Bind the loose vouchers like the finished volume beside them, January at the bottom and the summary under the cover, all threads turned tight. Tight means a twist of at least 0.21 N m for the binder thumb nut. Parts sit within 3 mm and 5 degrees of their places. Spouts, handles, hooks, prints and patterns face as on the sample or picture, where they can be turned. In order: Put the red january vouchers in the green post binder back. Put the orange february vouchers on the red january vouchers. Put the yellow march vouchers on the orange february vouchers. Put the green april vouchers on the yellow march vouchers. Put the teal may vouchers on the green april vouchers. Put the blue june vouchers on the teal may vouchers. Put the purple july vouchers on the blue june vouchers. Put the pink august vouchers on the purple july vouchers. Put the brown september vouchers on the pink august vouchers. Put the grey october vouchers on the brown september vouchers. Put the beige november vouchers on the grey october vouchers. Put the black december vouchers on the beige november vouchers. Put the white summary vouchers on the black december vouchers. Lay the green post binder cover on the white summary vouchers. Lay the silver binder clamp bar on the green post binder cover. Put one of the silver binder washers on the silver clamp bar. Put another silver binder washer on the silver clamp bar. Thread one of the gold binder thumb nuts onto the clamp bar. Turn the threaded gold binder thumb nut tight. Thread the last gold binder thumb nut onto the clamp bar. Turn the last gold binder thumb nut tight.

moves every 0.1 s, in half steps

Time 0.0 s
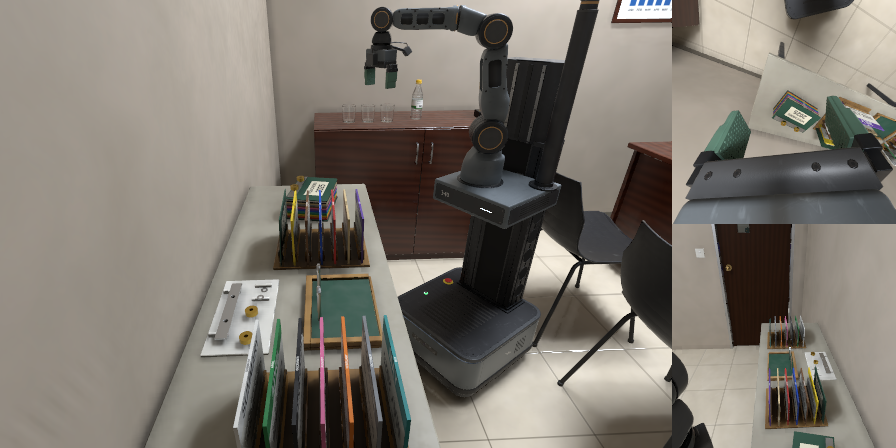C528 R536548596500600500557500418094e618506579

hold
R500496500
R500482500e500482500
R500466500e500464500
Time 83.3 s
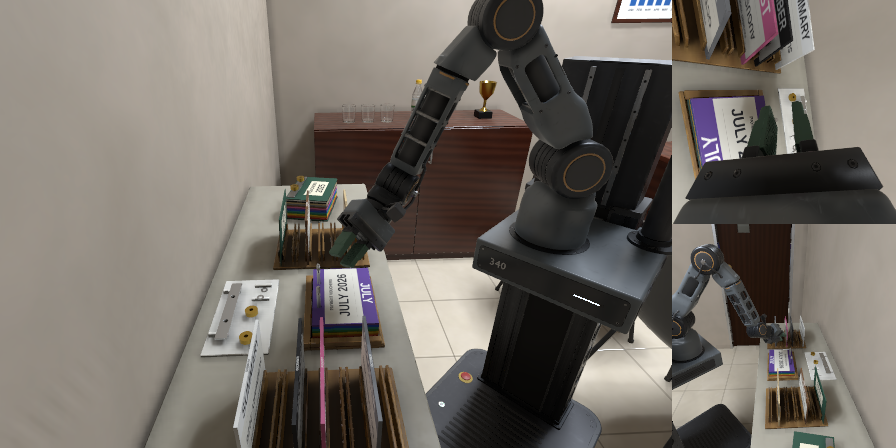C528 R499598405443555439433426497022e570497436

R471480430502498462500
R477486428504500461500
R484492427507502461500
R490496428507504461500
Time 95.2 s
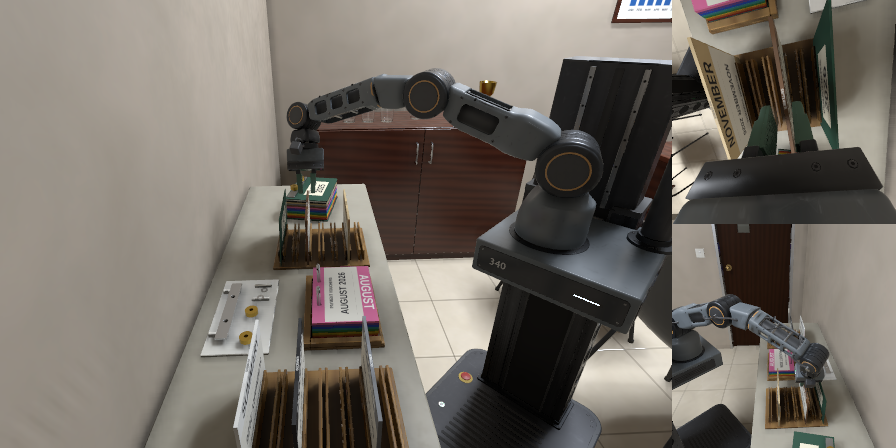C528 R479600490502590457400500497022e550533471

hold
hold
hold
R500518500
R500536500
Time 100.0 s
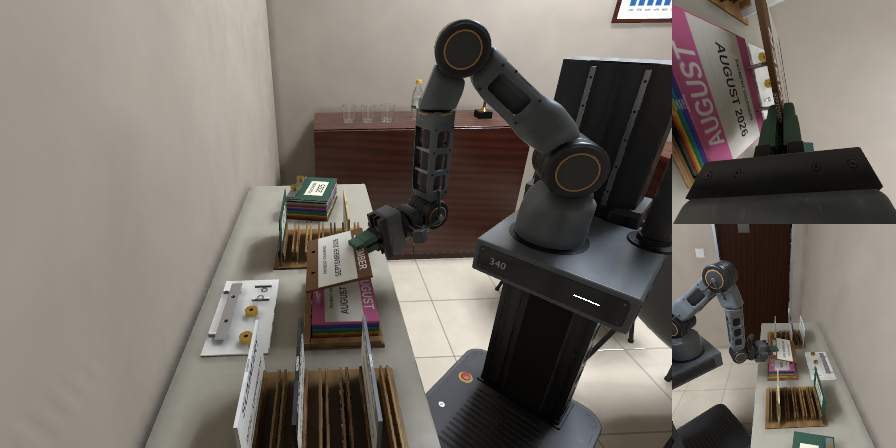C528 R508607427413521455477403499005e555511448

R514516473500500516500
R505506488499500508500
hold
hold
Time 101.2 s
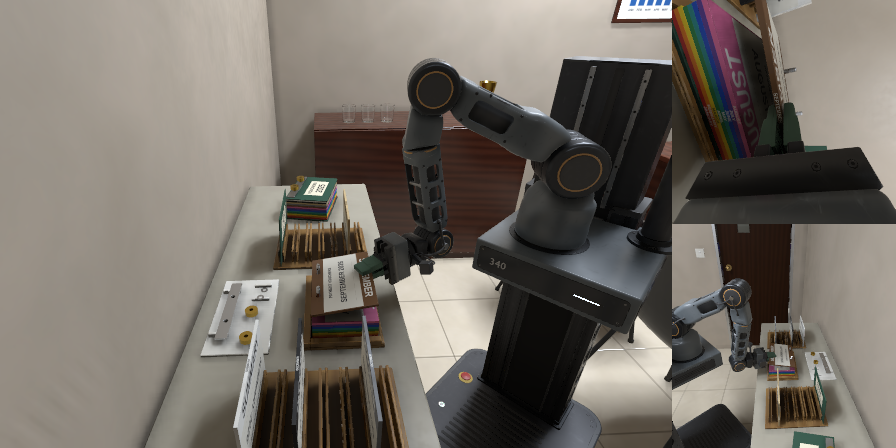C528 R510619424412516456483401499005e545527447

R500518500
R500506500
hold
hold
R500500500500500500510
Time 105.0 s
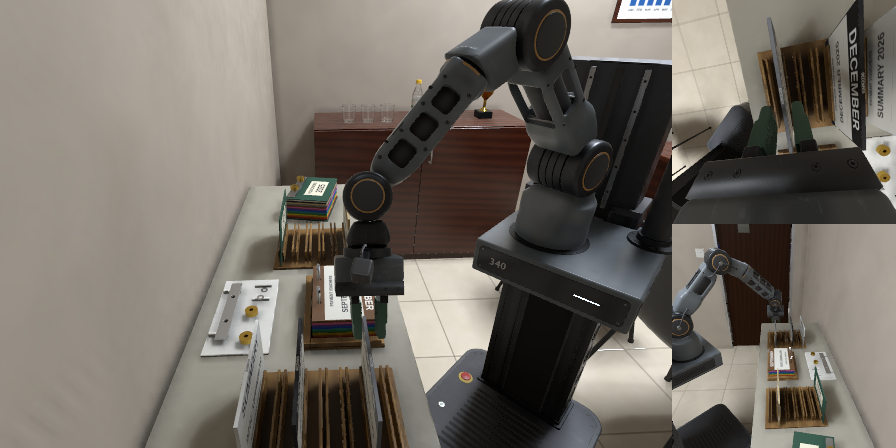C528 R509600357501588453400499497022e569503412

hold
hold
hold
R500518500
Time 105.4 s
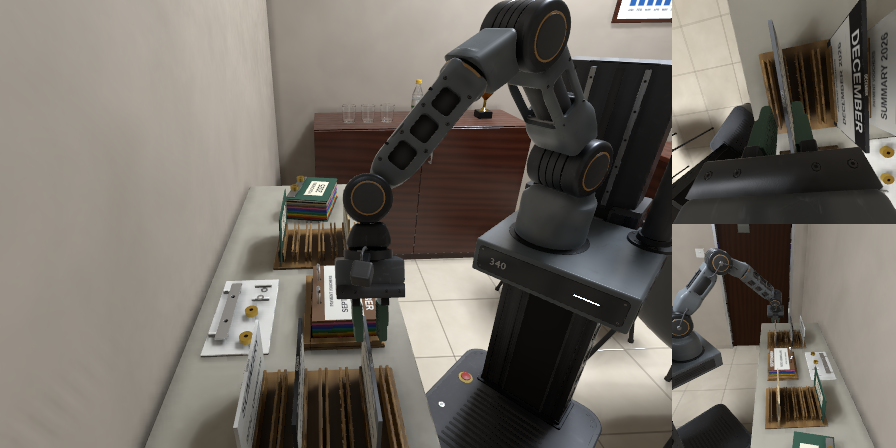C528 R510600357501588453400500497022e568503412

R500536500
R500550500
R500550500
R500542500
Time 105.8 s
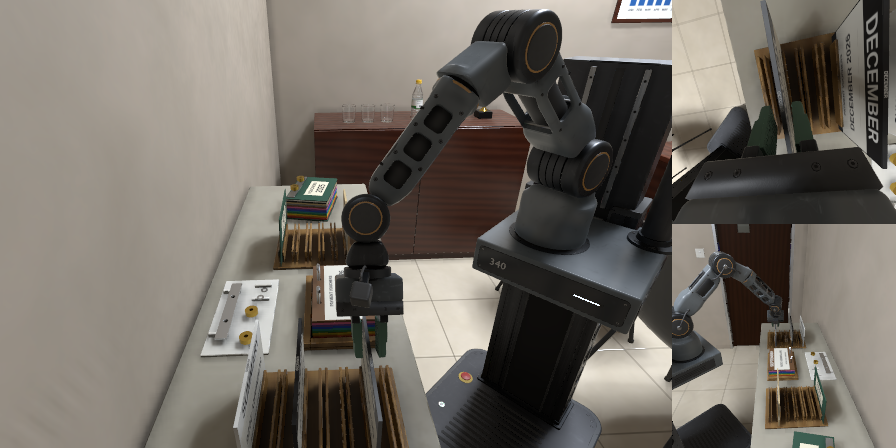C528 R510609357501588453400500497022e565507410

R500532500
R500516500
hold
hold
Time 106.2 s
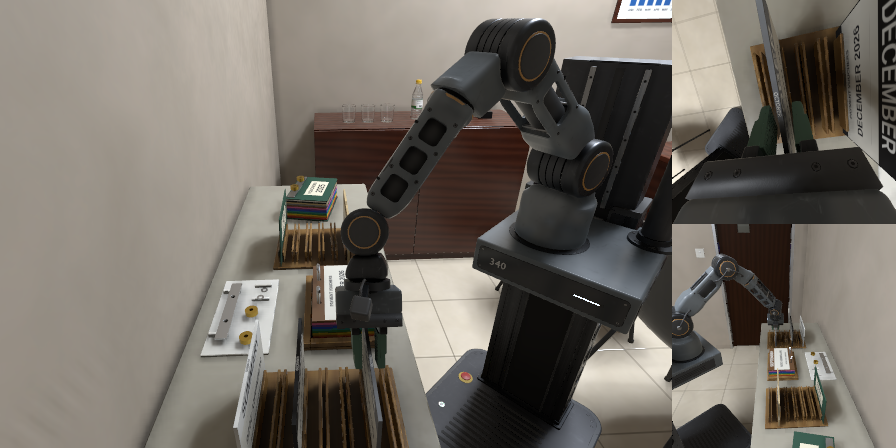C528 R510613357501588453400500497022e563510409

R500500500500498500478
hold
hold
hold
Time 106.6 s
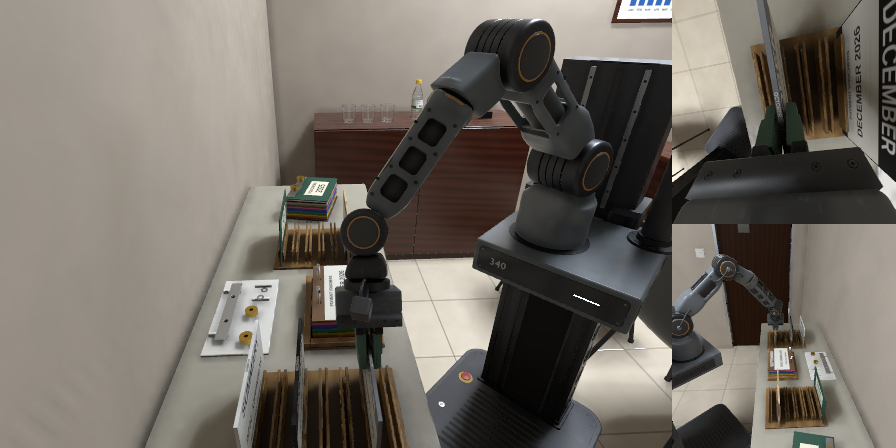C528 R510613357502588453400500496005e563510409

hold
hold
R500488503
R499470508
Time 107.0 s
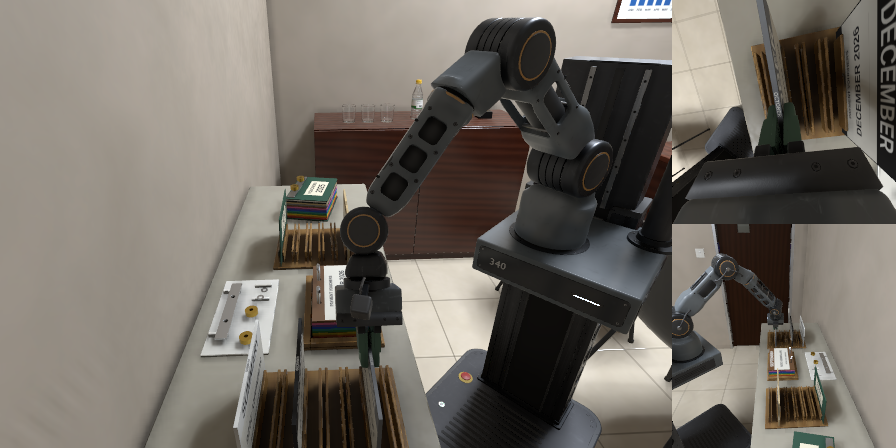C528 R510611357502588453400500496005e563509409

R500442518
R499416527
R498398533
R498392533
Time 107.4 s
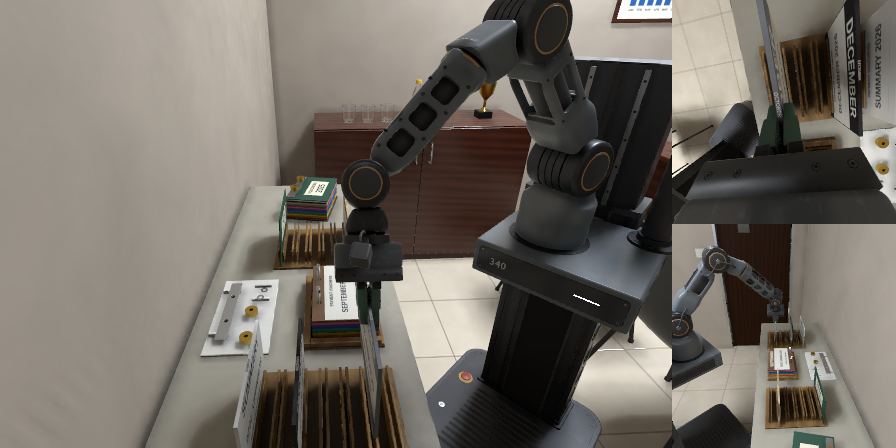C528 R509594363501588453400500497005e570501415

R497396541500500503500
R493408555499500511500
R490436573499500521500
R488474583500500531500
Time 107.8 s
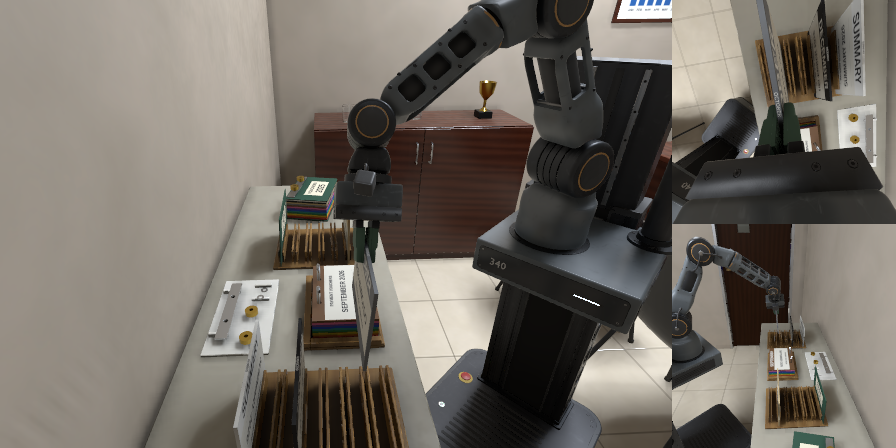C528 R508577376492588453401489497005e580492423

R486502587499500537500
R482514588499500540500
R480516589499502540500
R482518588499502540500
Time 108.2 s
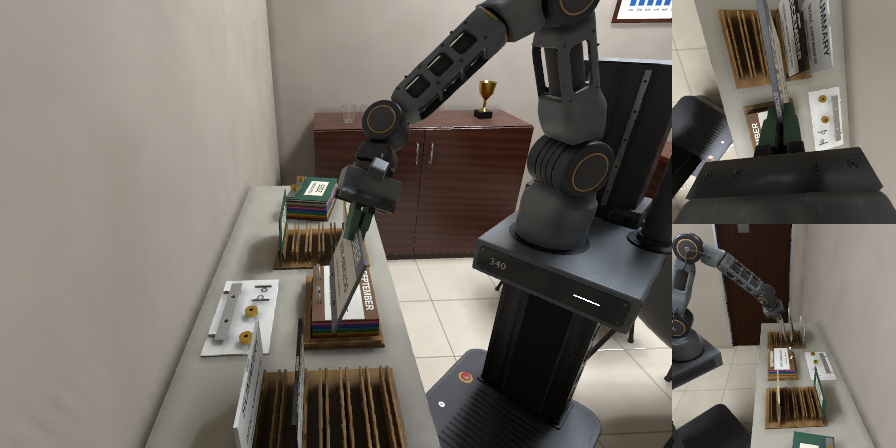C528 R504580394467581452408461498005e587489430

R486520584499500540500
R490524576499498540500
R495528566499498540500
R499532555501500538500
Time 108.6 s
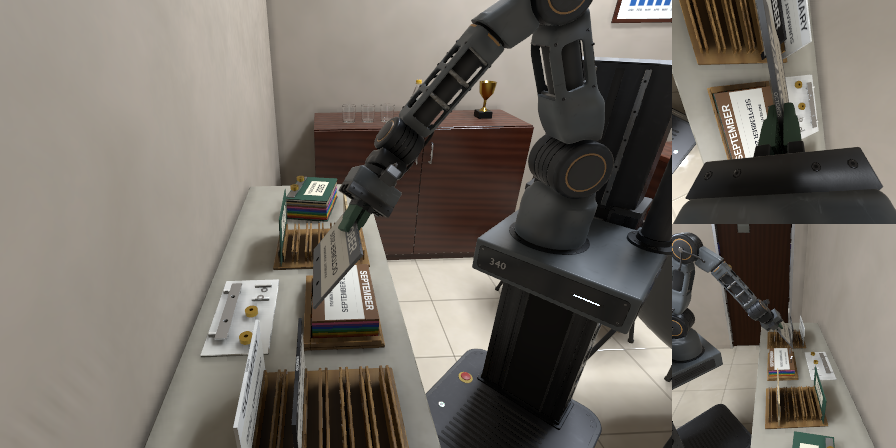C528 R503585409446568451422437498005e587488435

R506534545499500540500
R514538535499500540500
R517540530500500541500
R516542526500500541500
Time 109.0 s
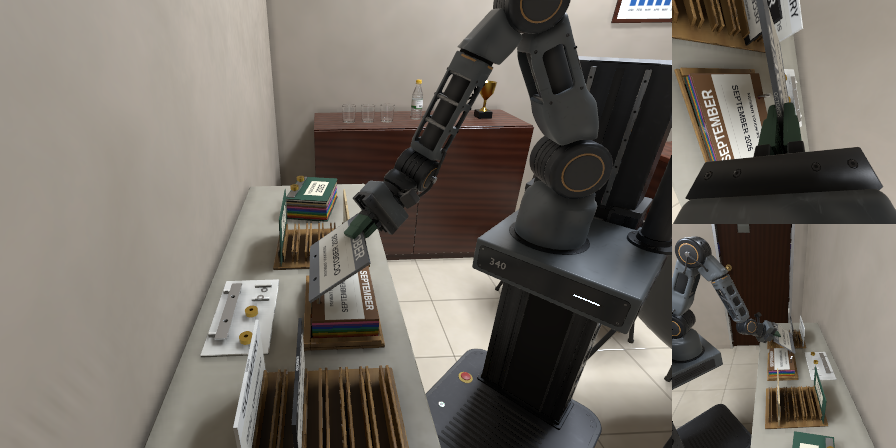C528 R506593417429550450443418498005e580491438

R515544524500502541500
R513546525499502540500
R512544524499500540500
R511544522499500540500
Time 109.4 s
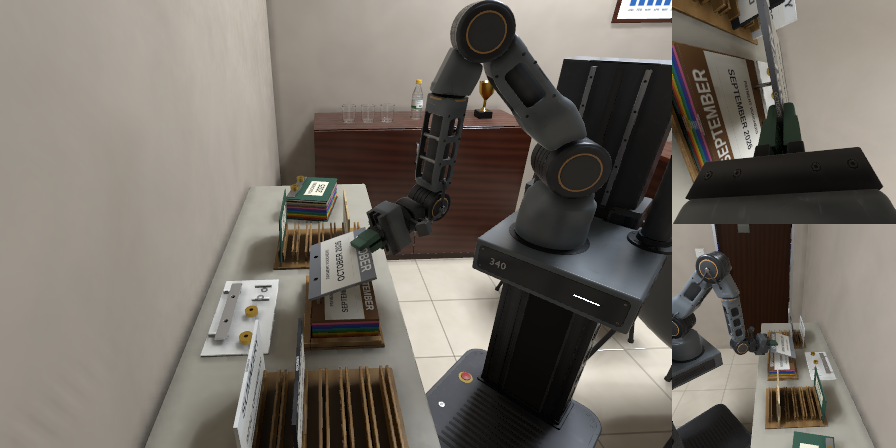C528 R509603422418528451469405499005e563503443

R508540519500500534500
R504530515499500524500
R503518510500500516500
R503506503499500508500
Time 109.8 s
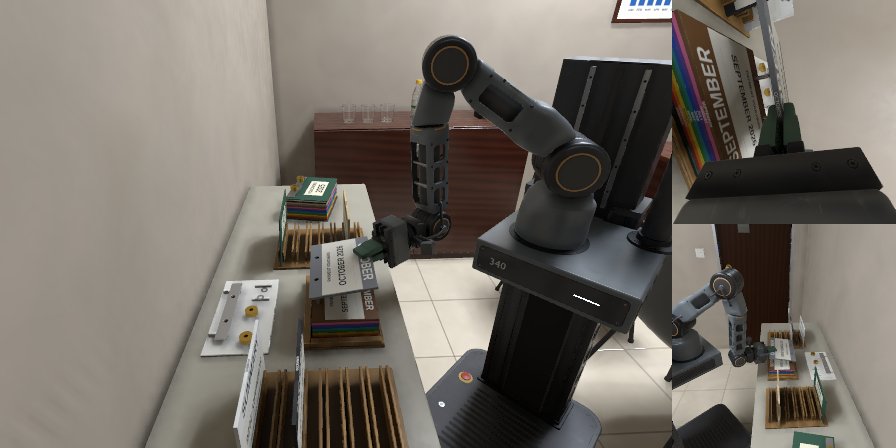C528 R510609425414514451484401499005e552516448

hold
hold
hold
R502506499
R502514499
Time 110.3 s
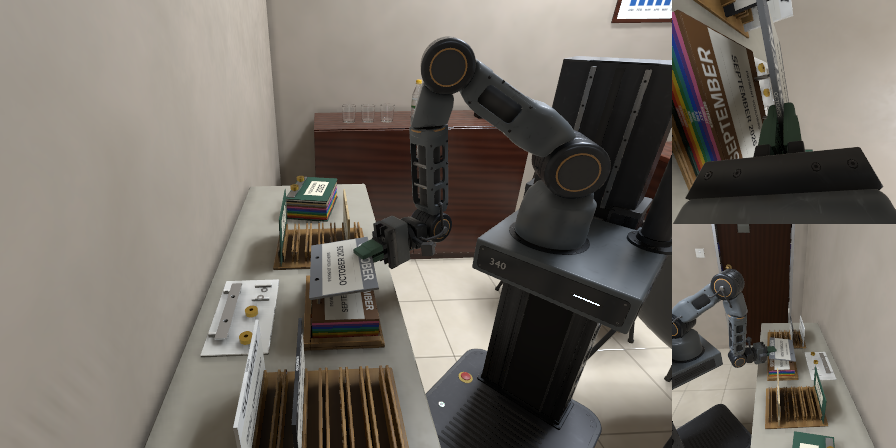C528 R510609424414514451484401500005e551517449

R502518499
R500520500
R500530500500500497500
R500540500
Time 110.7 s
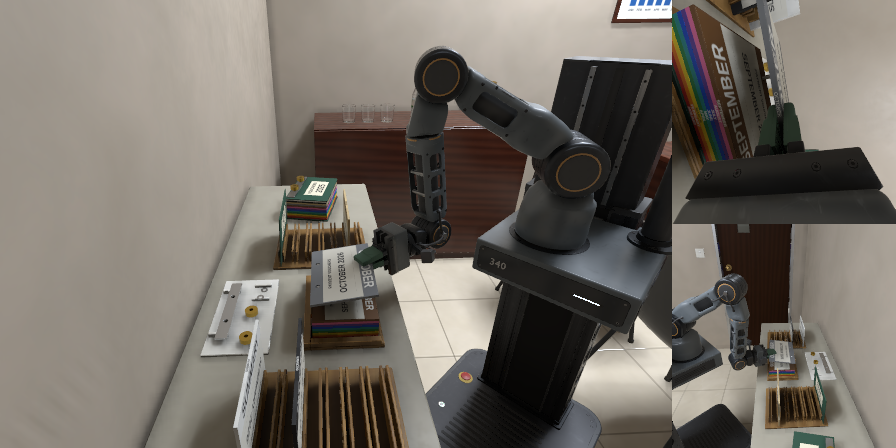C528 R510614424414514451484401500005e548522449

R499538498500500497500
R499530498500500497500
R500516500
hold
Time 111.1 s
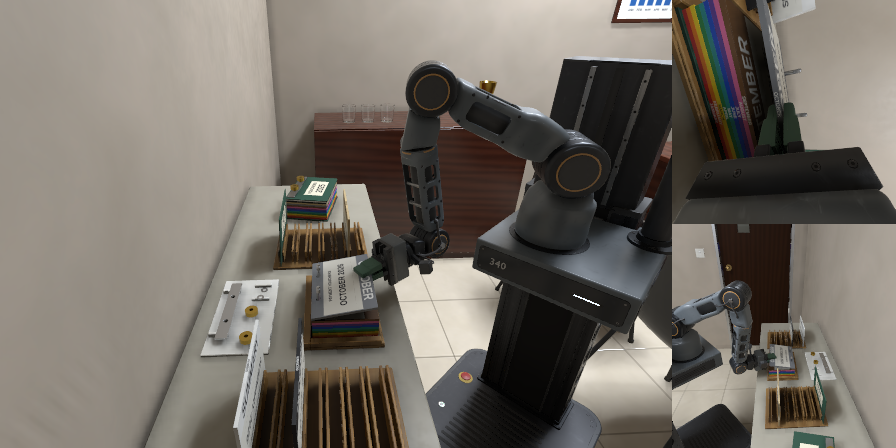C528 R510620424414516451482402499005e545528449

R500500500
hold
R500500500500500500510
R500500500500500500509
hold
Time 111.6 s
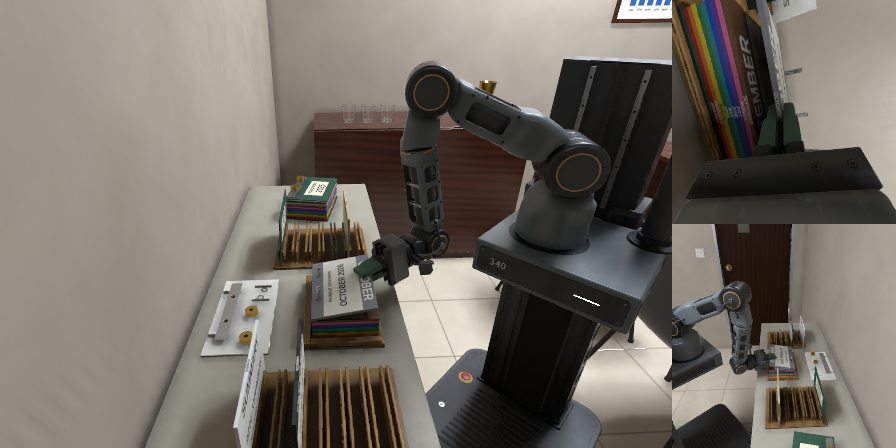C528 R510620424414516451482402499009e545528449

hold
R504500502
R518498509
R532498517
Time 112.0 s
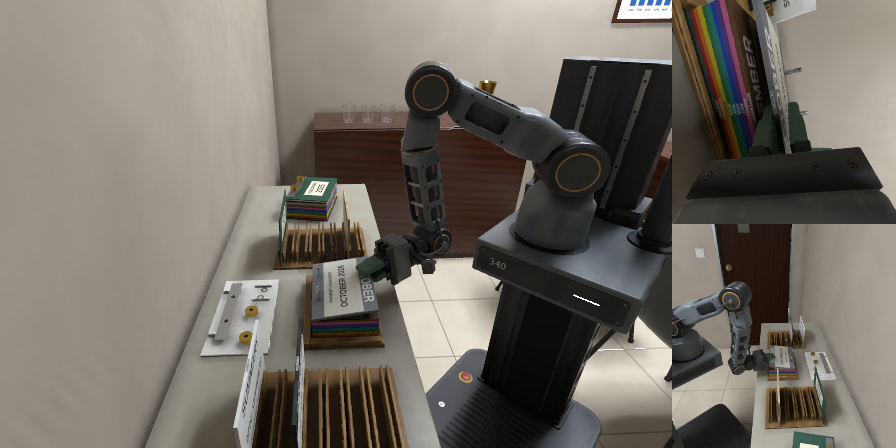C528 R512620425414516451482402499014e545528451

R545498523
R549496525499500498508
R532470526501496489500
R507444528502494477500
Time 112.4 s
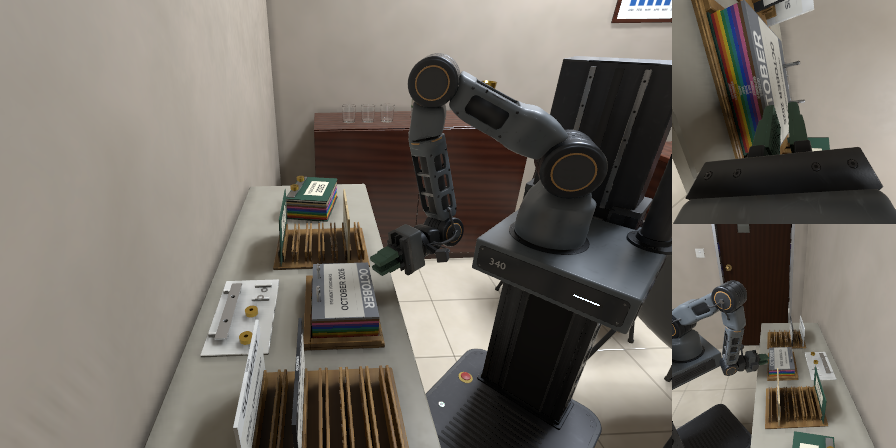C528 R520616431416521450477403499014e549525458

R486438537500492469500
R477450548501492463500
R472458557502492462500
R472460560502492462500
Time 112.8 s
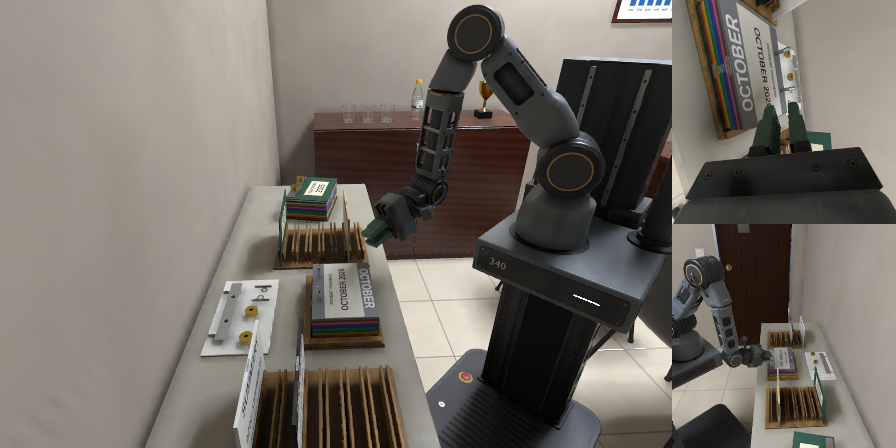C528 R515606441427541445453412496014e567504459

R472462560502494462500
R473466559502496462500
R477470558504496461500
R482476559504498461500
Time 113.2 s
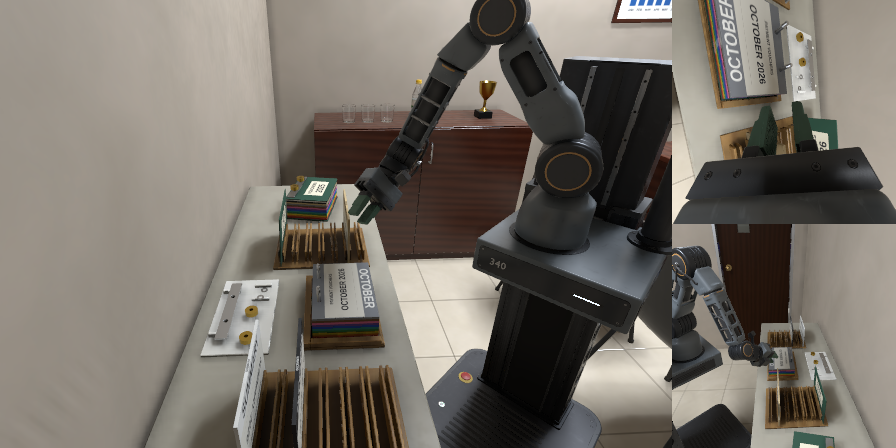C528 R510599453443561444431428492022e576497458

R484482560504500461500
R487486557502502462500
R490490557504502461500
R493494558504504461500
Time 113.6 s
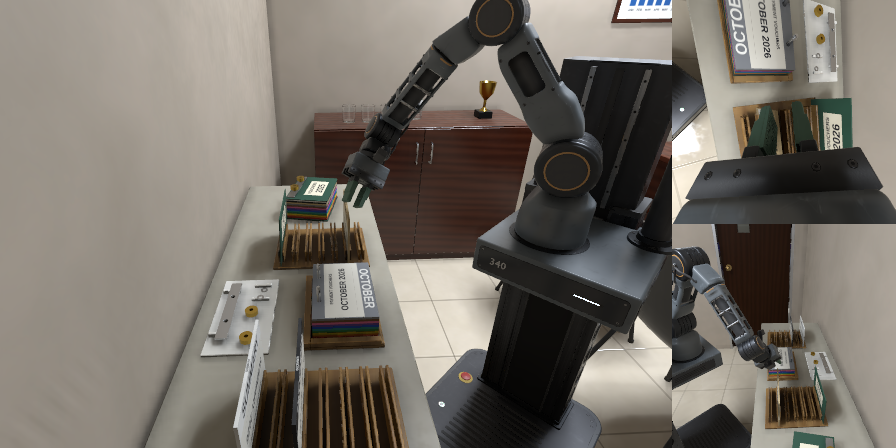C528 R508596466462575446414450492022e577497460

R495498556504504461500
R495500553505506462500
R496500555505506462500
R497500557505506462500
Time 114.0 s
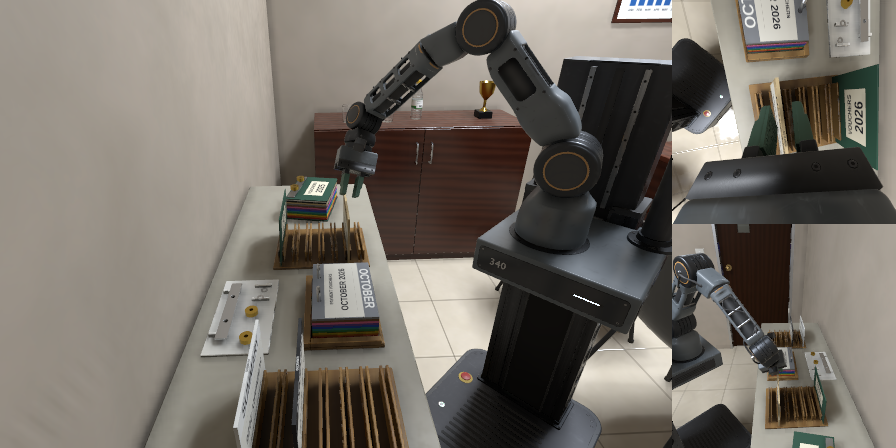C528 R507596477482585450403476494022e572501464

R495508563505504462500
R494514565505504465500
R493520555502504475500
R495518541503502485500
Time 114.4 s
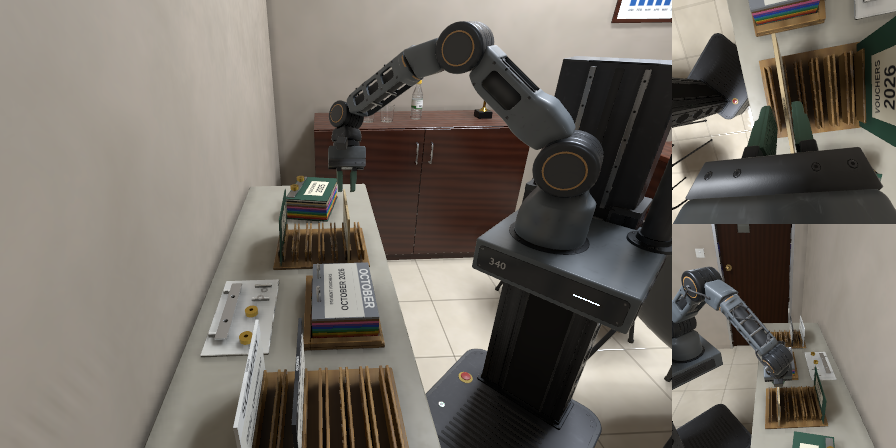C528 R506599490500588452400498497022e566510470

R498512523502502493500
hold
hold
hold
hold
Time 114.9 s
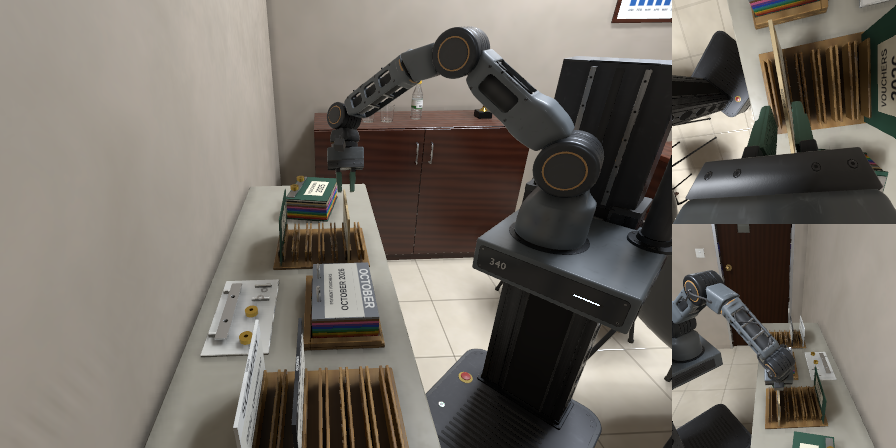C528 R505600492501588453400500497022e564513472

hold
R500516500
R500534500
R498548501
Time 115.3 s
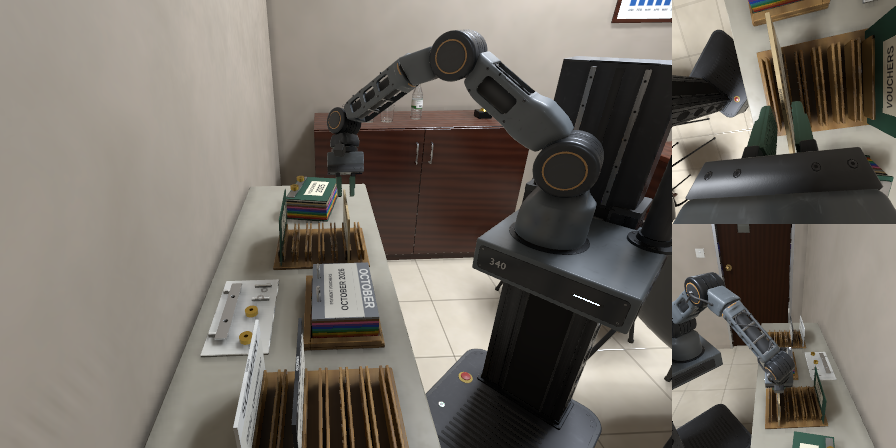C528 R505604492501588453400500497022e563514473

R500550500
R500544500
R500532500
R500518500
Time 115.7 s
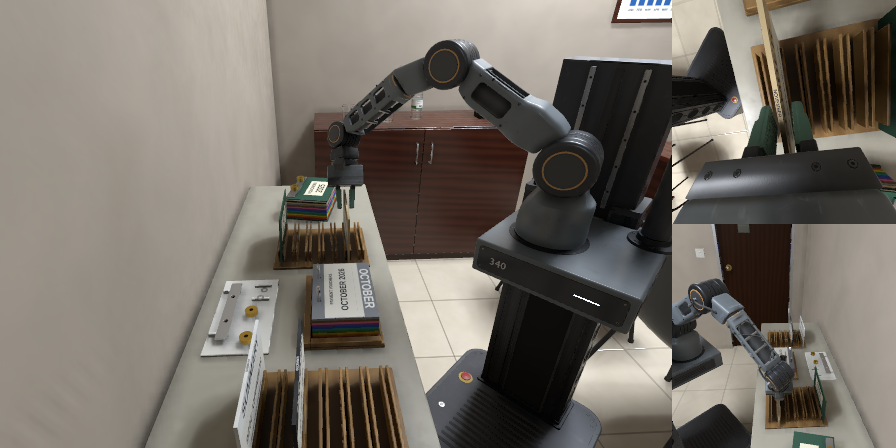C528 R505613492501588453400500497022e561519474

hold
hold
R500498500500500500478
hold
hold
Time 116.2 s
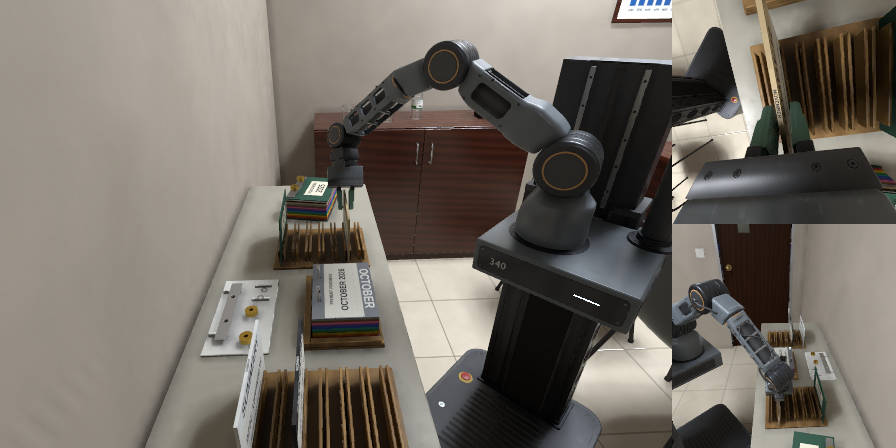C528 R505613492501588453400500497013e561519475

hold
hold
hold
R500496500
R501480494
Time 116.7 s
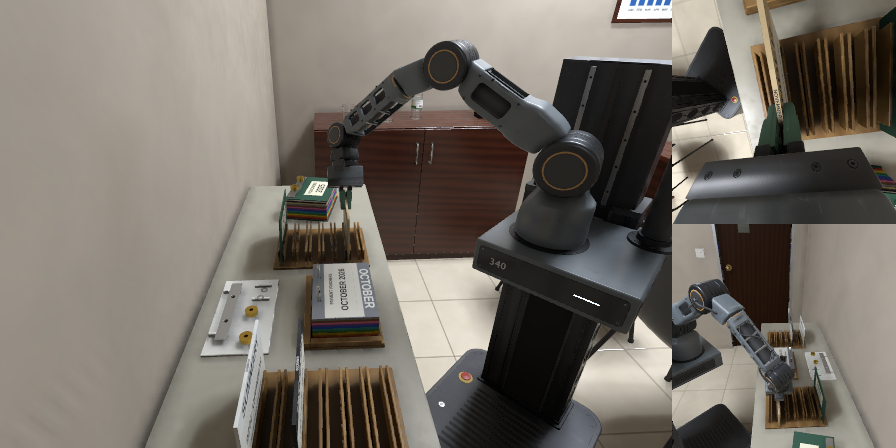C528 R505613492501588453400500497005e561519475

R501456489
R500428482
R501406479
R501394473
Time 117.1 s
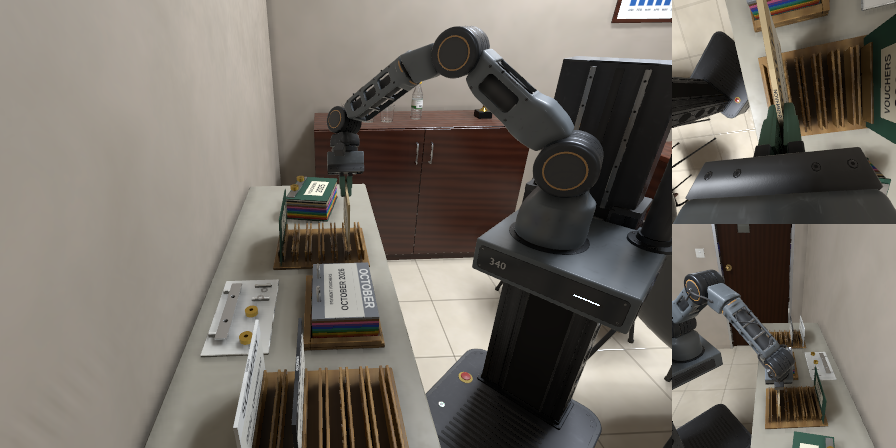C528 R505599488501588453400500497005e565511470

R503392469
R504402463499500508500
R506422456500500518500
R509460451499500530500
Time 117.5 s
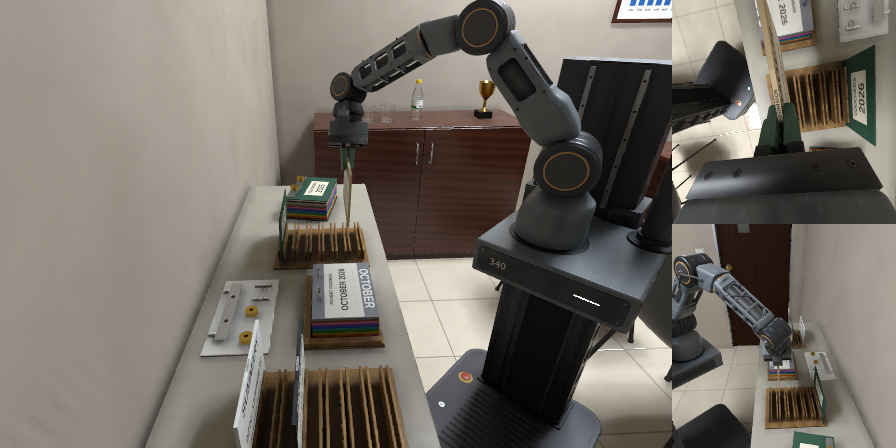C528 R506579481495588453400493498005e574500462

R509494448498498535500
R509514451498500538500
R507518452498500538500
R509520451499500540500
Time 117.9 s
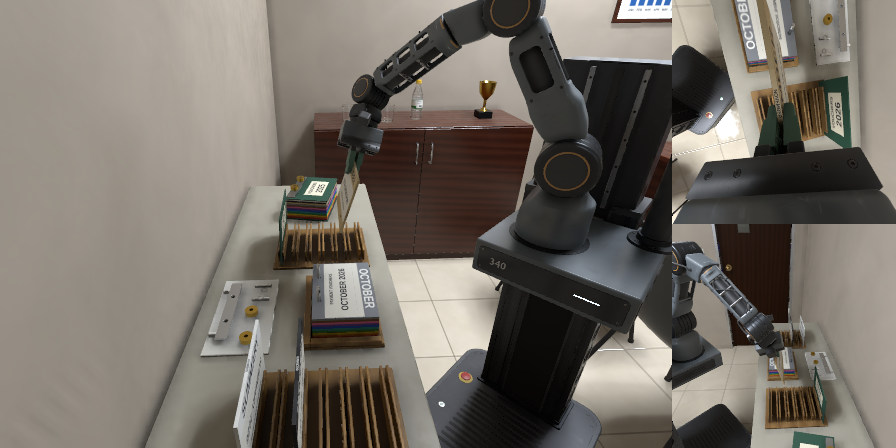C528 R508580470472583452406467498005e583493456

R507522452499500540500
R507526452498500538500
R505528452498498538500
R502528452499498540500
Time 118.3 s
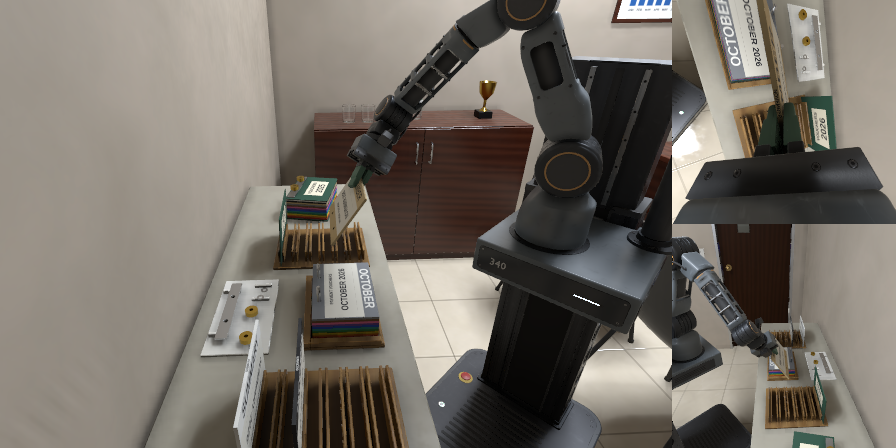C528 R509586460450572451419442498005e586490453

R502528452499500540500
R502532452497500541500
R501534450497500541500
R498538444499500540500
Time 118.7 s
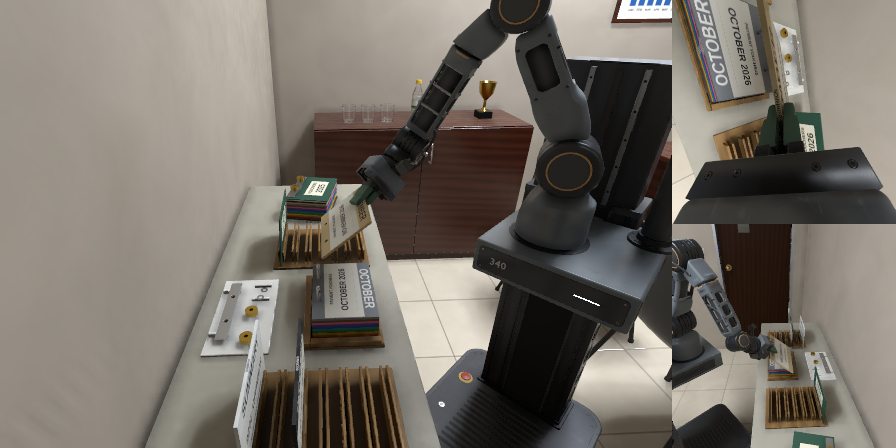C528 R510592450432554451439421499005e582492453

R499540442499500540500
R500542438499500540500
R501542435499500540500
R501542432499500540500
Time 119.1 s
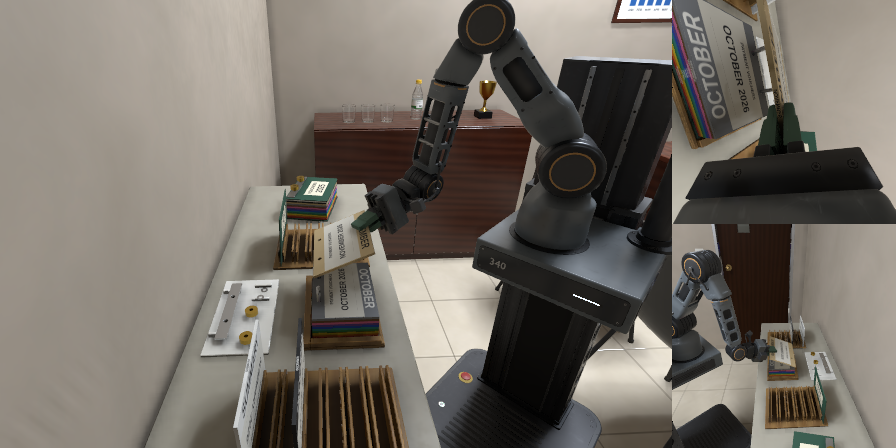C528 R510601436419532451463407499005e567502454

R501540435499500537500
R501534448500500528500
R501522463500500518500
R500510482
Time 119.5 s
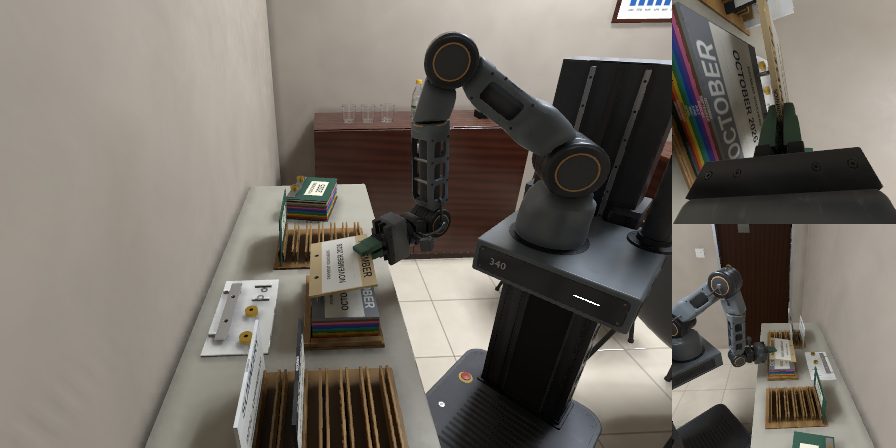C528 R510608425414515451483401499005e552516449

R501502494500500503500
R502500499
hold
hold
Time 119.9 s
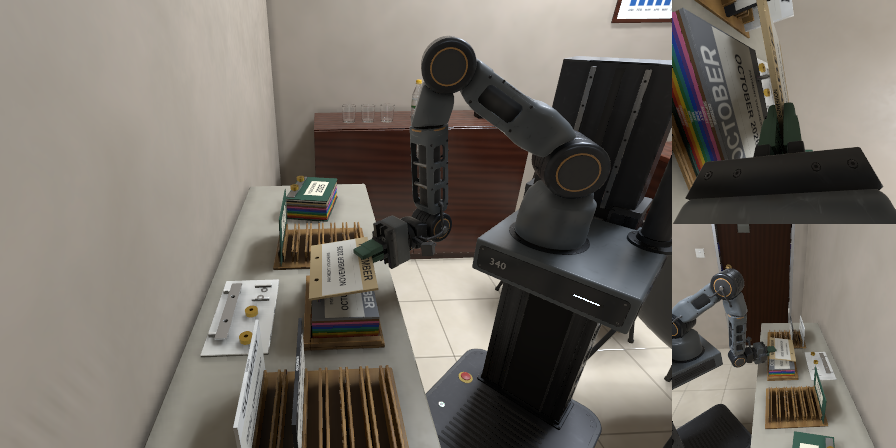C528 R510609424414514451484401499005e551517449

R501504502
R503508500498498501500
R503508500
R500506500
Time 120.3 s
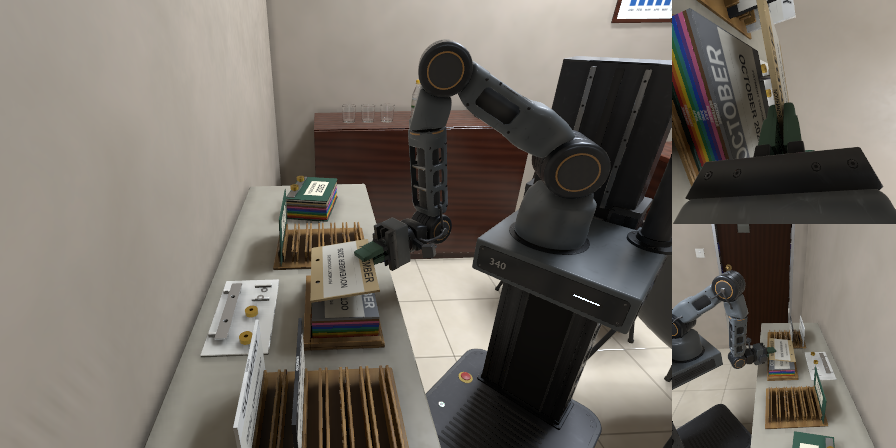C528 R510610424414514450485401500005e550518449

R500510500
R500516500
R500526500502500499500
R500534500500500497500
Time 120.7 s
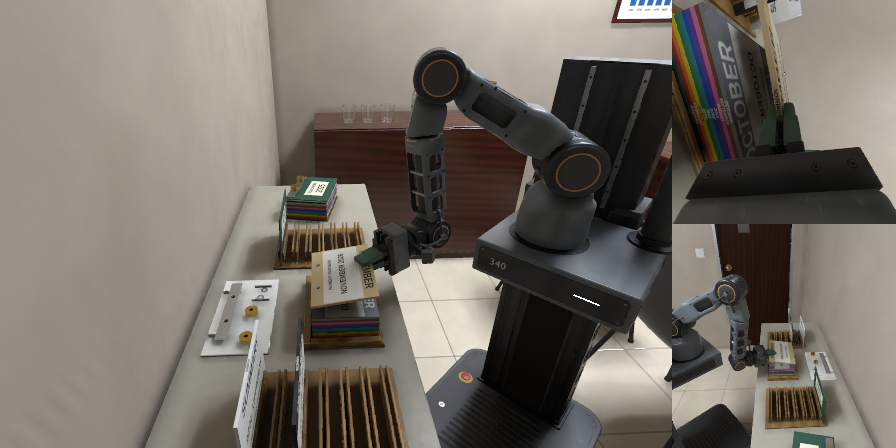C528 R510614424415514450484401499005e548522450

R500534500500502497500
R500528500
R500516500
hold
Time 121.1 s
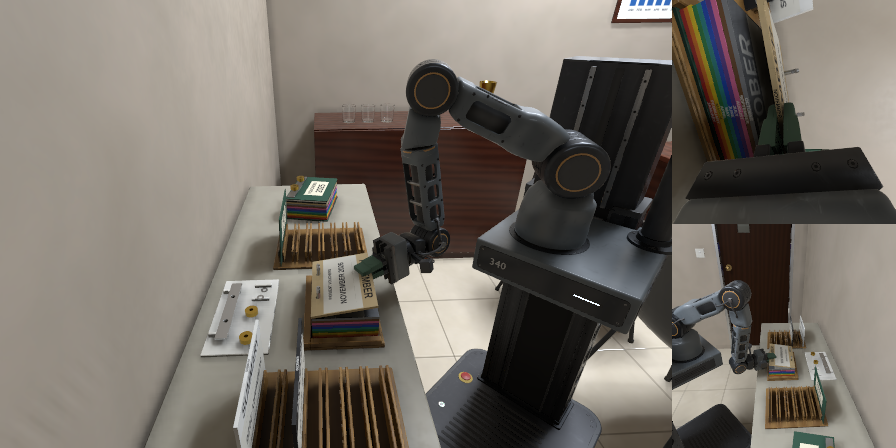C528 R510619424414515451483401499005e545527450

hold
hold
R500498500500500500510
R500498500500500500509
R500500500
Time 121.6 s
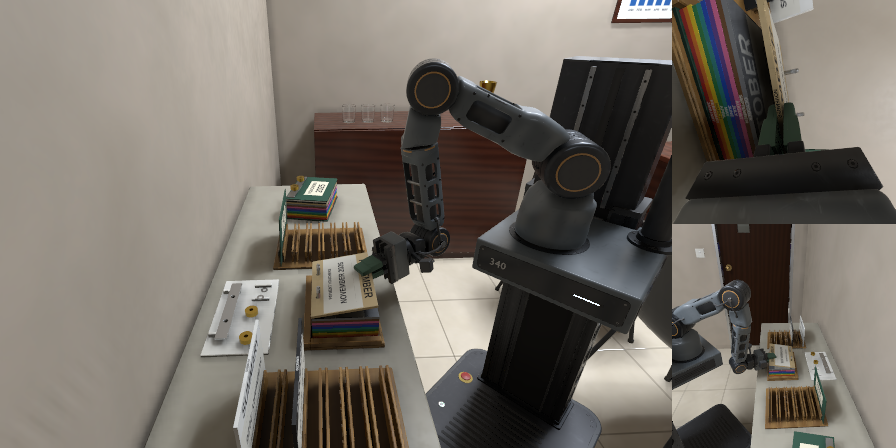C528 R510619424414516451483402499005e546527450

hold
hold
hold
R509500505
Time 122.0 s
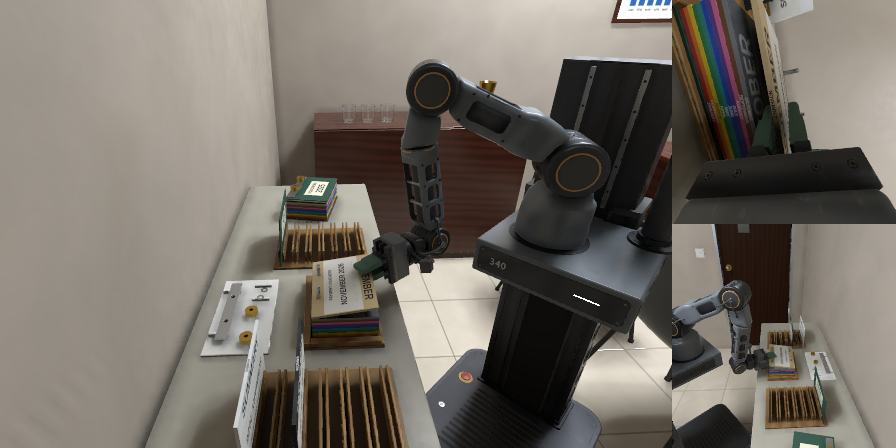C528 R510619424414515451483401499014e545527450

R526500512
R541498521
R552498525
R535480518499496493508
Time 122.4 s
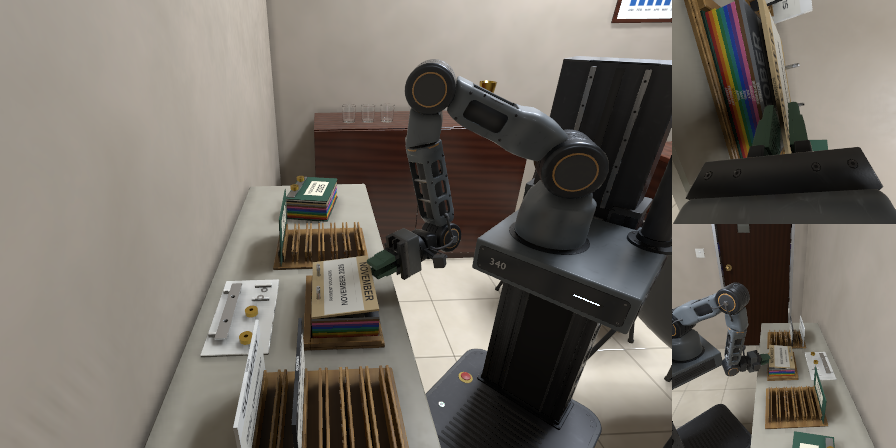C528 R519619429414516451482402499014e547528456

R506450501500492482500
R475432482500490472500
R450436468500490466500
R435444463501490463500
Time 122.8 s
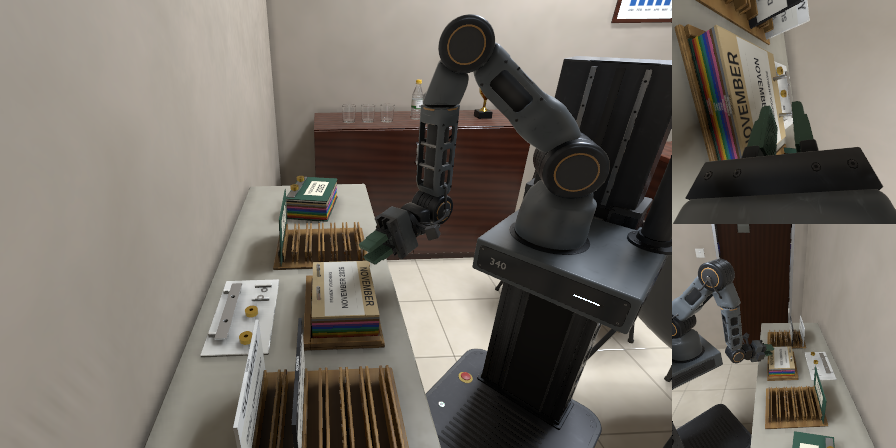C528 R512606425423533445462407498022e559508451

R431448461501488463500
R435452455502490462500
R441458450501492460500
R447466442501494460500
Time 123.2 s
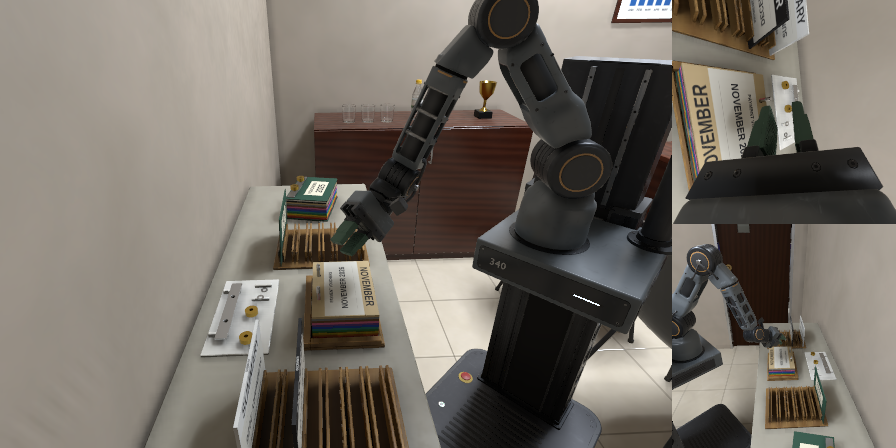C528 R499597415439552440439421493022e570497441

R453474437502496462500
R460482429504500461500
R466488424504502461500
R474496421504504461500
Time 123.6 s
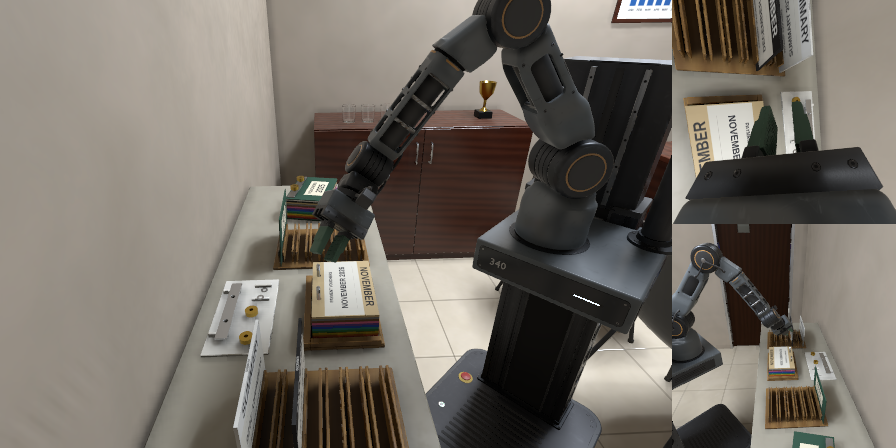C528 R491593400457569442419441491022e571497434

R478500417507504461500
R483506413507506461500
R486508411507506461500
R487510412507508461500
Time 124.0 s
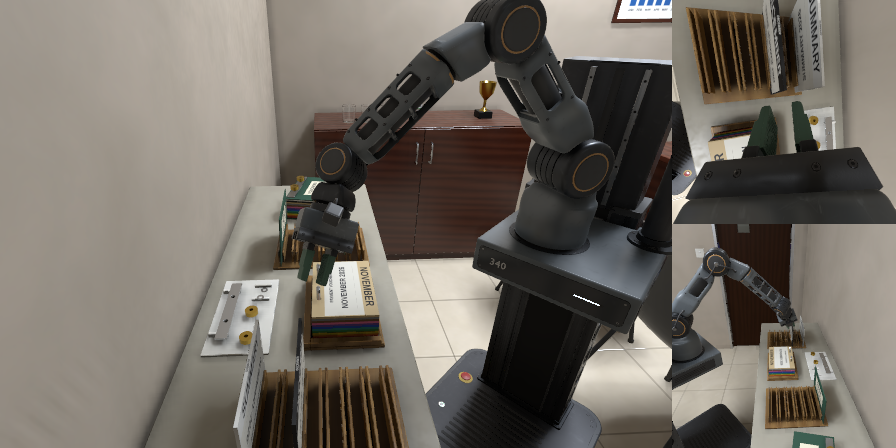C528 R487594381476581446406466492022e566501425

R487508412508508462500
R487510409506508464500
R487516409506506464500
R489520421506506469500
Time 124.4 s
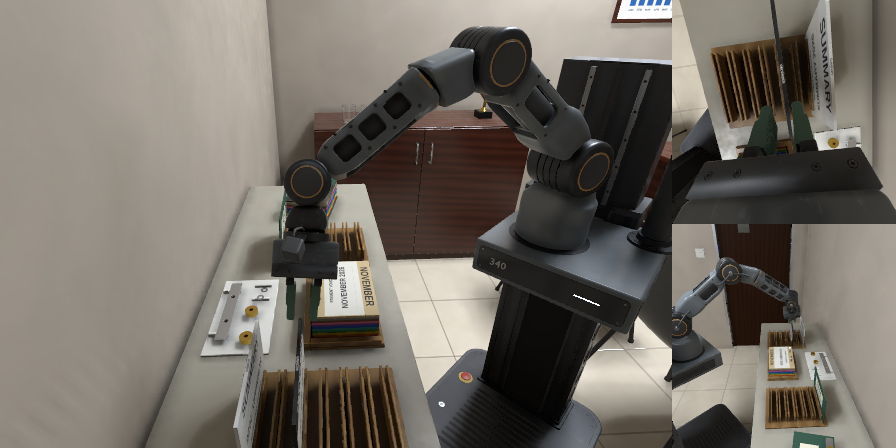C528 R484597362496587452400492495022e558512415

R490520441503504479500
R495514465501502489500
R497506487
hold
